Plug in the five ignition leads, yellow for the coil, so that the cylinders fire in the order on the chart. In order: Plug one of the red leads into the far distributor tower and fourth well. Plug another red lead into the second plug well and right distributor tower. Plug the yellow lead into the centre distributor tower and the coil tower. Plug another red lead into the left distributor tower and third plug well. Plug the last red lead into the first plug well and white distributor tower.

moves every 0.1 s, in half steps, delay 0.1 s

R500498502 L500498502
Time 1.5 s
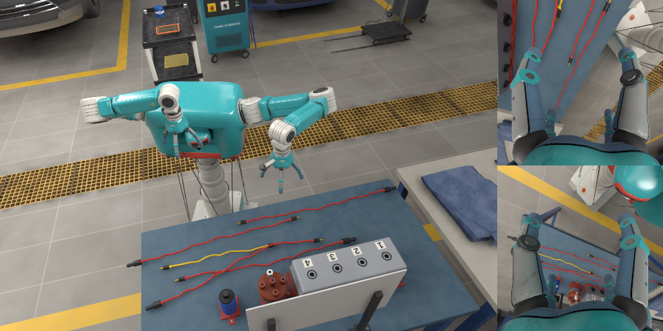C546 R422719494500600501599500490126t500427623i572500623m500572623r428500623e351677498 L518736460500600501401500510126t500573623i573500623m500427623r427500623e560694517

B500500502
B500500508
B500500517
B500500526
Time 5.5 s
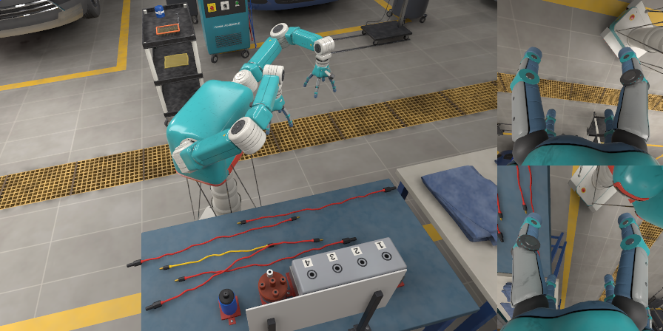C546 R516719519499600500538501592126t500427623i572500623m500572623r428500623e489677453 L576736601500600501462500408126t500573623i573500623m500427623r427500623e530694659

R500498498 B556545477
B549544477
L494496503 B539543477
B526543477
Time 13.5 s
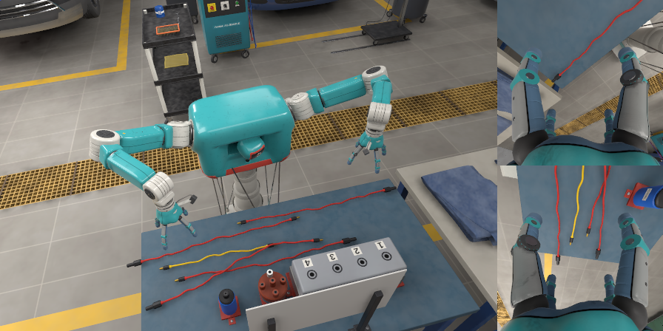C546 R421743410499600495467495406126t500427623i572500623m500572623r428500623e367687460 L601736480500600501404500471126t500573623i573500623m500427623r427500623e618694549

R442504489494504521500
R453502491496504517500
R467500494497502512500e492510501
R480500498499502508500
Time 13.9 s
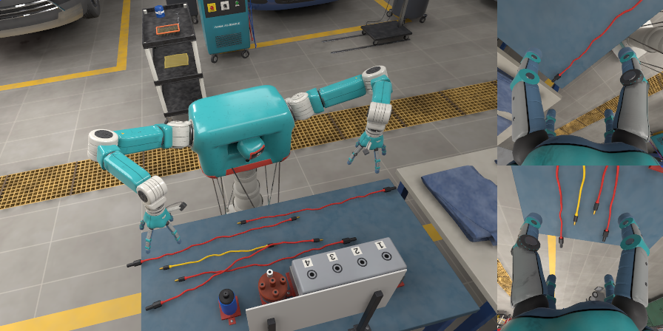C546 R410745407486599492466488407126t500427623i572500623m500572623r428500623e364688462 L601736480500600501404500471126t500573623i573500623m500427623r427500623e618694549

hold
R498496502
R500496502
hold
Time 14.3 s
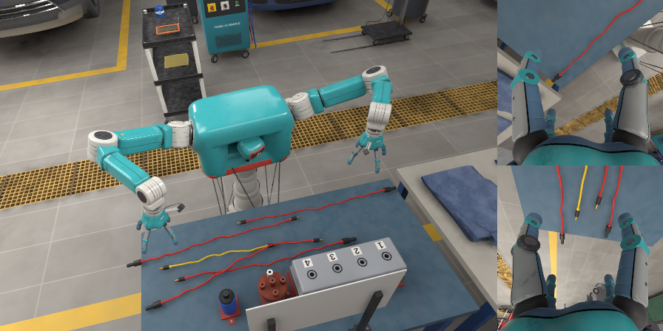C546 R407745407482598492466486407126t500427623i572500623m500572623r428500623e364689461 L601736480500600501404500471126t500573623i573500623m500427623r427500623e618694549

hold
hold
hold
R498496502
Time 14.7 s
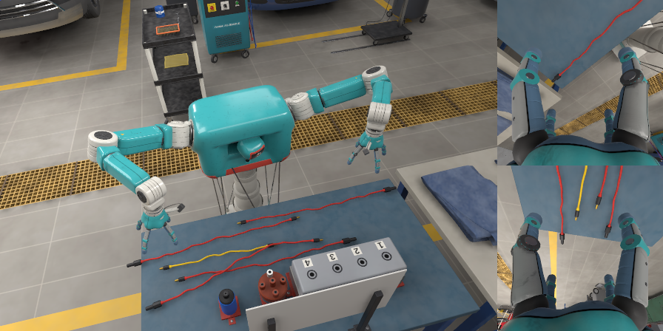C546 R407745407483598492466487407126t500427623i572500623m500572623r428500623e364689461 L601736480500600501404500471126t500573623i573500623m500427623r427500623e618694549

hold
hold
R500496502
hold
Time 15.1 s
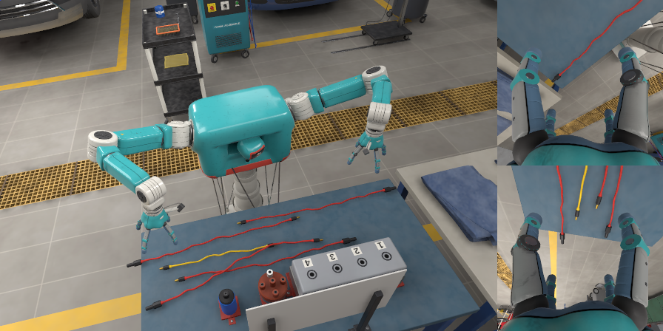C546 R407745407483598492466487407126t500427623i572500623m500572623r428500623e364689462 L601736480500600501404500471126t500573623i573500623m500427623r427500623e618694549

R500496502 L500496502
Re500506502 Le500508498
Re500512502 Le500514498
Re500516502 Le500516496
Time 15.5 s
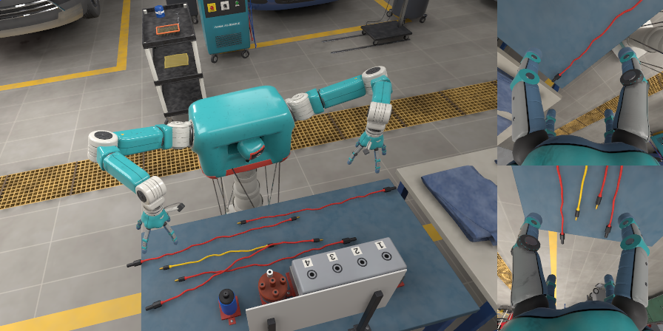C546 R407744407483598492466487407126t500427623i572500623m500572623r428500623e364690462 L601736480500600501404500471126t500573623i573500623m500427623r427500623e618695548

Re500516502 Le498514496
R498496502e500518502 L498496502e498518496
Re500520502 Le499522494
Re502522500 Le499524494
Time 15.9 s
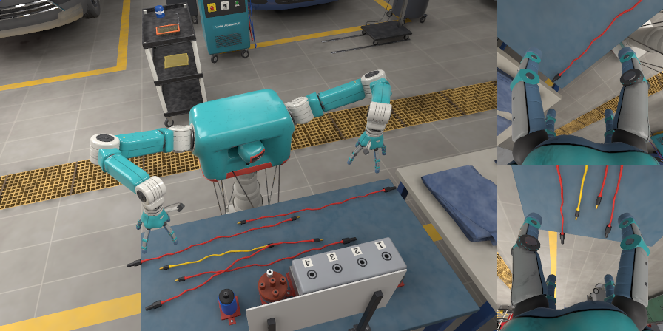C546 R407745407483598492466486407126t500427623i572500623m500572623r428500623e364693462 L601736480500600501404500471126t500573623i573500623m500427623r427500623e618698548

R500496502e502524500 Le497524492
Re502526500 Le497526492
Re502528500 Le497528490
R498496502e504530500 Le497530490
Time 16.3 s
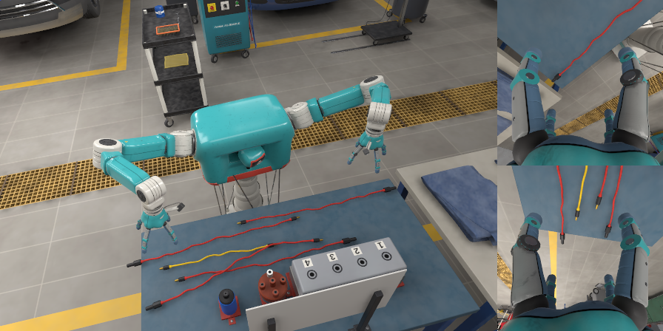C546 R407744407483598492466487407126t500427623i572500623m500572623r428500623e364698462 L601736480500600501404500471126t500573623i573500623m500427623r427500623e617704546

Re504530500 L500496502e497530490
Re504528498 Le499528488
Re504528498 Le499528488
R500498502e506528497 Le497528488
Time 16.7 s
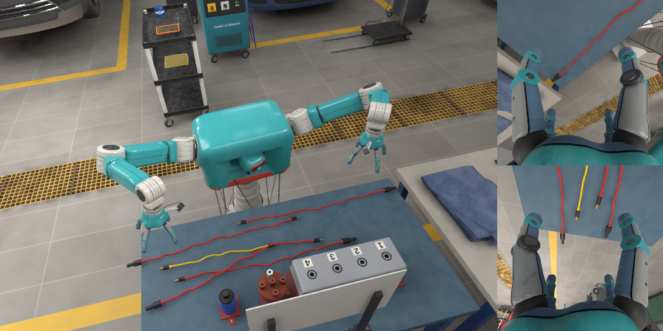C546 R407744407483598492466486407126t500427623i572500623m500572623r428500623e365705462 L601735480500600501404500471126t500573623i573500623m500427623r427500623e617710544

Re506528497 Le497526488
Re506526495 Le493518493
Re506526495 Le490508499
R498498502e506524497 Le488502503
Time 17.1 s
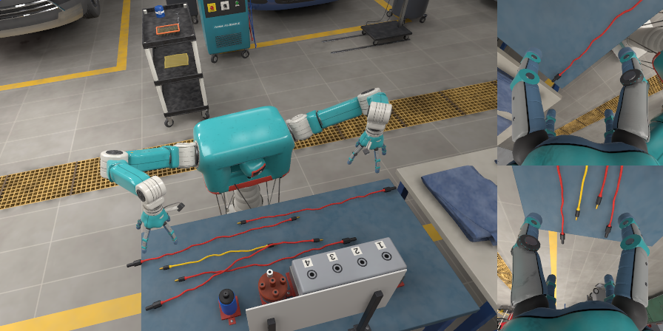C546 R407744407483598492466486407126t500427623i572500623m500572623r428500623e367711461 L601735479500600501404500471126t500573623i573500623m500427623r427500623e616715542

Re504520498 L498498502e488502503
R500498502e504518498 Le490502503
Re504516498 Le492502503
hold
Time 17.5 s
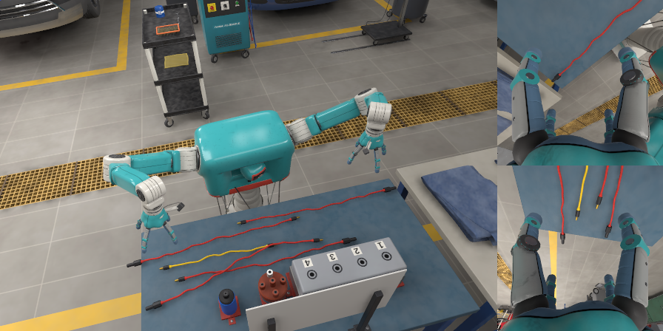C546 R407744407483598492466486407126t500427623i572500623m500572623r428500623e368715460 L601735480500600501404500471126t500573623i573500623m500427623r427500623e614715542

R498500502e502510498 L500500502e494502503
hold
hold
hold
